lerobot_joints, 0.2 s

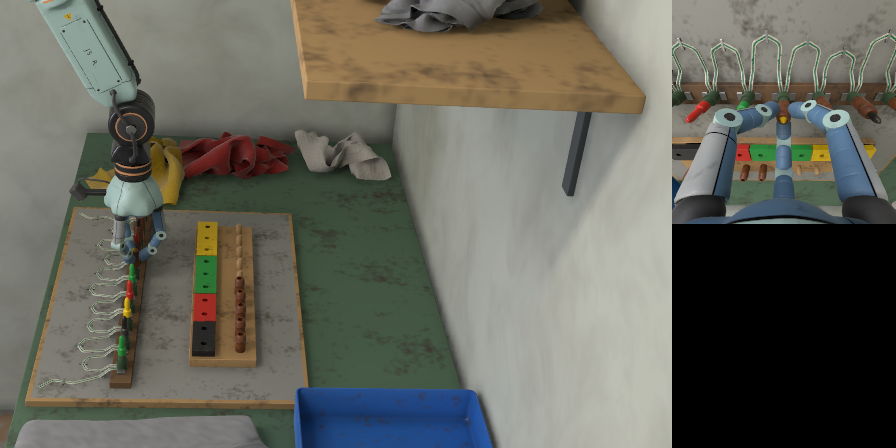R joints -1 34 113 -1 27 -58, 450 10 876, 1 0 -100, 51 86 0, 11, tips 0 -14 146, 11 7 146, -11 6 146. Torso joints 306. Base. Camera 556 -1575 1861, 13 86 -50, 99 -10 8
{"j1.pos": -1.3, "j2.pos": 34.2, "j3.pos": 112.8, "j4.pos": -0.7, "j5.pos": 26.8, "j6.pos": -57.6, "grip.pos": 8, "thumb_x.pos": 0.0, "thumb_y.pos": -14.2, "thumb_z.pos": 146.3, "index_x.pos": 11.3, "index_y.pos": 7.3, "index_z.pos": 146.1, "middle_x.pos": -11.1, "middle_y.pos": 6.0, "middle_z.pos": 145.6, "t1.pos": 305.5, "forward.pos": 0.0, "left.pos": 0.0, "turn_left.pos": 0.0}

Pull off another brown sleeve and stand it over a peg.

{"j1.pos": -1.3, "j2.pos": 31.8, "j3.pos": 113.0, "j4.pos": -0.6, "j5.pos": 29.1, "j6.pos": -57.6, "grip.pos": 0, "thumb_x.pos": 0.0, "thumb_y.pos": 1.5, "thumb_z.pos": 137.4, "index_x.pos": -7.6, "index_y.pos": -4.6, "index_z.pos": 133.3, "middle_x.pos": 7.4, "middle_y.pos": -3.7, "middle_z.pos": 133.1, "t1.pos": 305.6, "forward.pos": 0.0, "left.pos": 0.0, "turn_left.pos": 0.0}
